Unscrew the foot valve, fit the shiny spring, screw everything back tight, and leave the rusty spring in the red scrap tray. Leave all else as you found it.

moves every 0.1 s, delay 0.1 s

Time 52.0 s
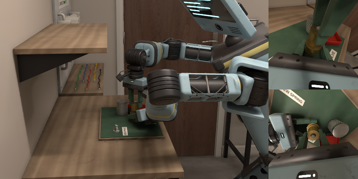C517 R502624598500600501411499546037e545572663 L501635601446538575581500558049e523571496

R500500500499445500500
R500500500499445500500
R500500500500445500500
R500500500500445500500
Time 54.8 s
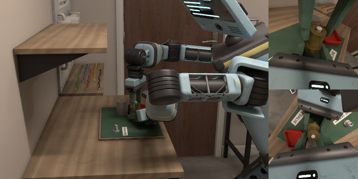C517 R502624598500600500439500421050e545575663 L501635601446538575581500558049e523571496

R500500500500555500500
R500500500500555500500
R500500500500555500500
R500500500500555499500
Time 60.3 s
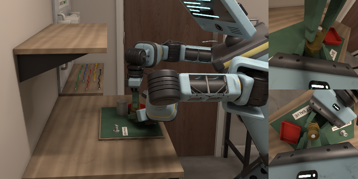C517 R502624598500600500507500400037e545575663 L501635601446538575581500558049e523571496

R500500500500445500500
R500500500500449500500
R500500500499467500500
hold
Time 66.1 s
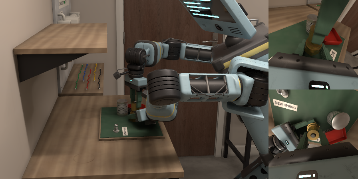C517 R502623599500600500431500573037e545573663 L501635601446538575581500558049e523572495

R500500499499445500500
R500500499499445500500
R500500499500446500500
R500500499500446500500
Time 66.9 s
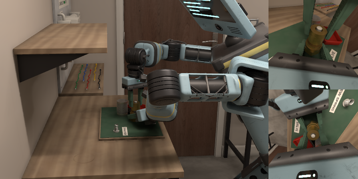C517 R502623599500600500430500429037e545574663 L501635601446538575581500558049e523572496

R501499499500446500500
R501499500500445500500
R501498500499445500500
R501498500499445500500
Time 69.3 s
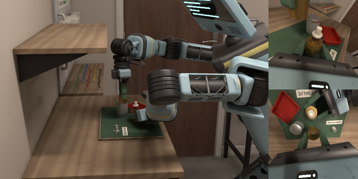C517 R486617596501600500518500402037e543572646 L501635601446538575581500558049e523571496

R486539498500518500500
R492531498500519500500
R496522499500517500500
R499514500500510501500
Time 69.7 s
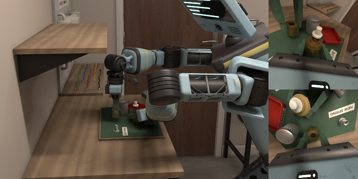C517 R481632595500600500491500400037e543579641 L501635601446538575581500558049e523571496

R500509500500504500500
R500504501
hold
hold
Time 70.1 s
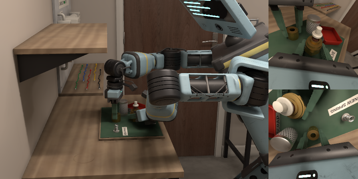C517 R481635595500600500485500401037e543580641 L501635601446538575581500558049e523571496

R500501500500500500513
hold
hold
hold
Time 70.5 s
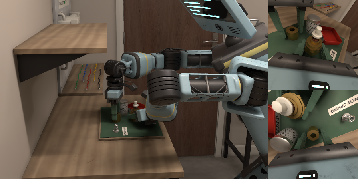C517 R481636595500600500485500401050e543580641 L501635601446538575581500558049e523571496

R500498500500504500500
R500495500500511500500
R500490500500517500500
R501483500500519500500
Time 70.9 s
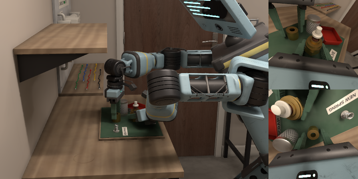C517 R481633595500600500471500404050e543579641 L501635601446538575581500558049e523571496

R504477500500519500478
R509473501500518500500
R515473503500518500500
R521474504500518500500
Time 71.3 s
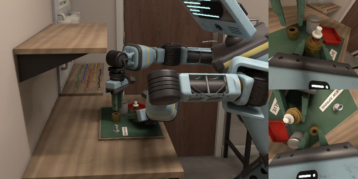C517 R485623595500600500446500416028e543574646 L501635601446538575581500558049e523571496

R526478504500519499500
R530482504500519499500
R530489504500519499500
R527495504500519500500
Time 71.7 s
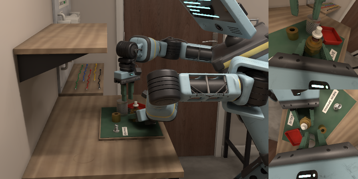C517 R495615597500600500427500432028e544570655 L501635601446538575581500558049e523571496

R520502503500519500500
R512507502500518499500
R505510501500514499500
R501510500
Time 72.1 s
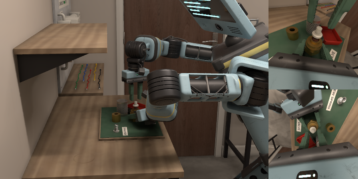C517 R502617598500600500411500454028e545570662 L501635601446538575581500558049e523571496

R500508500500502500500
R500507500
R500505500
hold
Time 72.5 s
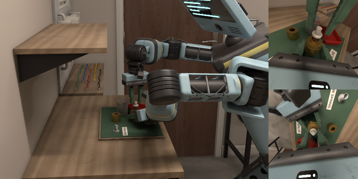C517 R502620598500600500410500457028e545572663 L501635601446538575581500558049e523571496

hold
R500500500500500500481
hold
hold
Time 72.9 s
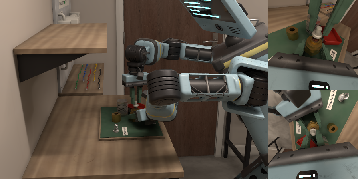C517 R502620598500600500410500457012e545572663 L501635601446538575581500558049e523571496

hold
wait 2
R500497500500507500500
R500493500500515500500
R499488500500519500500
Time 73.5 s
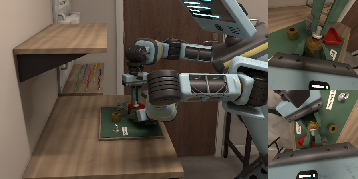C517 R502620598500600500407500463011e545571663 L501635601446538575581500558049e523571496

R498486500500519500500
R492486498500519500500
R484489497500518500500
R476496496500518500500
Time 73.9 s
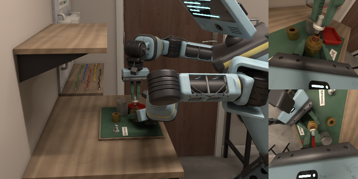C517 R500614598500600500400500491011e545568659 L501635601446538575581500558049e523571496

R470503496500519500500
R468509496500519500500
R470514496500518500500
R476517496500518500500
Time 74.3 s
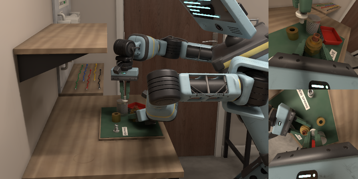C517 R488616596500600500402500519011e544570647 L501635601446538575581500558049e523571496

R482517497500518501500
R489514499500518501500
R495510500500517500500
R499505500500511500500
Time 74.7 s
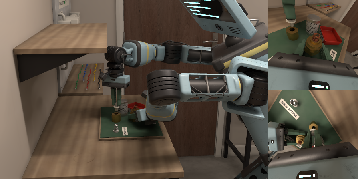C517 R481622595500600500410500544011e544573640 L501635601446538575581500558049e523571496

hold
R500500500
hold
R500501500
R500505500
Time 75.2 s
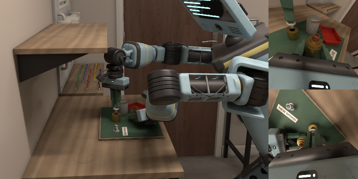C517 R481623595500600500413500550011e543573640 L501635601446538575581500558049e523571496

R500510500
R500513500
R500513500
R500508500
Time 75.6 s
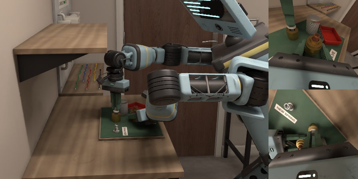C517 R481626595500600500413500550011e543575640 L501635601446538575581500558049e523571496

hold
hold
R500500500500500500517
hold
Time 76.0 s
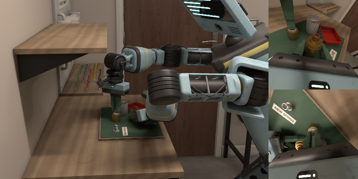C517 R481628595500600500413500550011e543576641 L501635601446538575581500558049e523571496

hold
hold
R500500500500501500500
R500497500500506500500
R501492500500511500504
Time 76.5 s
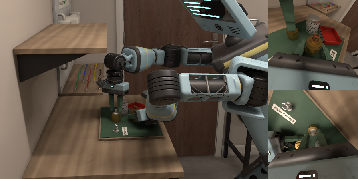C517 R481628595500600500414500551028e543576641 L501635601446538575581500558049e523571496

R503486500499513502500
R507483501498513504500
R514484502497513507500
R519488503496513510500
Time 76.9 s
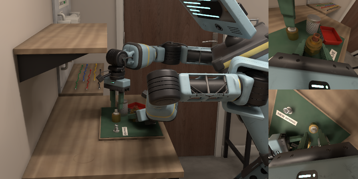C517 R483623595496600498425498566032e543572650 L501635601446538575581500558049e523571496

R522491504494513511500e507491547
R523494503493513511500
R524497503493512510500
R523499503492512510500
